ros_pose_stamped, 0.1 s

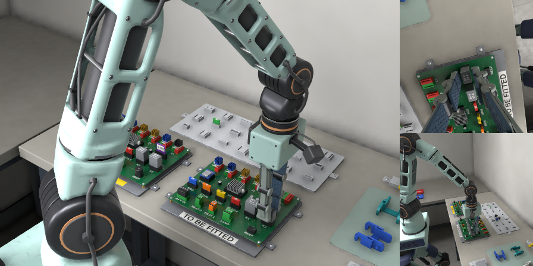R 382 -103 53, 0 0 -100, -100 -6 0, 24. Base. Camera -336 -493 749, 66 51 -55, 63 -78 3
pose: {position: {x: 0.3822, y: -0.1030, z: 0.0526}, orientation: {x: -0.727, y: 0.687, z: -0.001, w: 0.001}}
gripper: {position: 0.0243}
base: {forward: 0.0000, left: 0.0000, turn_left: 0.000}

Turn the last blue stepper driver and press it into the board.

pose: {position: {x: 0.3838, y: -0.1017, z: 0.0616}, orientation: {x: -0.727, y: 0.687, z: -0.001, w: 0.000}}
gripper: {position: 0.0291}
base: {forward: 0.0001, left: -0.0002, turn_left: 0.000}
